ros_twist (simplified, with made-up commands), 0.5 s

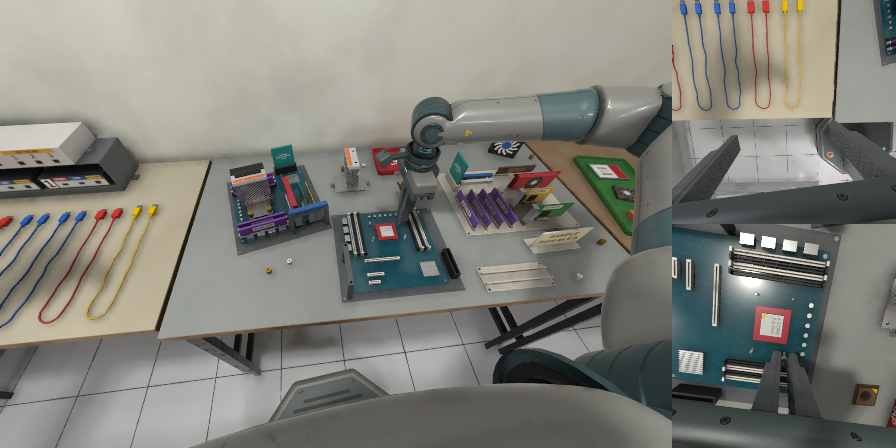R 517 -274 54, 0 0 -100, 99 -10 0, 10. L 426 491 307, 0 0 -100, 3 -100 0, 128. Base. Head -12 52. Camera 128 -14 563, 60 -12 -79, -20 -98 0

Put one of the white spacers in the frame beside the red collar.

right_twist: {linear: {x: 0.001, y: 0.000, z: -0.016}, angular: {x: 0.00, y: 0.00, z: 0.00}}
right_gripper: {position: 0.000}
left_twist: {linear: {x: 0.000, y: 0.000, z: 0.000}, angular: {x: 0.00, y: 0.00, z: 0.00}}
left_gripper: {position: 0.128}
cmd_vel: {linear: {x: 0.000, y: 0.000}, angular: {z: 0.000}}
head: {pan: 0.00, tilt: 0.00}
